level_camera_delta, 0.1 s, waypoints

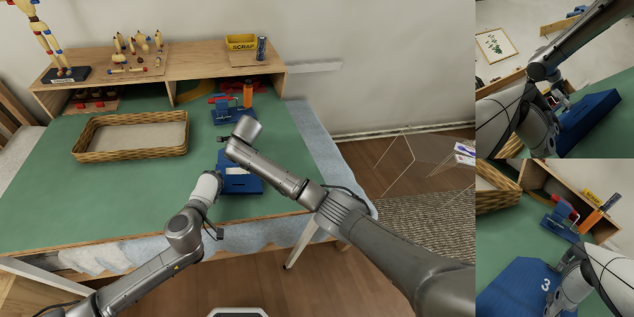R 13 630 598, 0 100 1, 0 -1 100, 28, tips 15 21 122, 16 84 124, 7 47 80, -11 43 71. L -55 599 415, 20 74 64, -22 67 -71, 0, tips 22 -47 87, 21 -40 129, 6 -47 80, -11 -43 72. Base. Head 0 49. Camera 642, 0 75 66, 100 0 0

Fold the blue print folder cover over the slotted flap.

R524492512489500500503t499498500i499503500m500500500r500500500 L500508504500499500500t500499500i500499500m500500500r500500500 B500500500 E499498
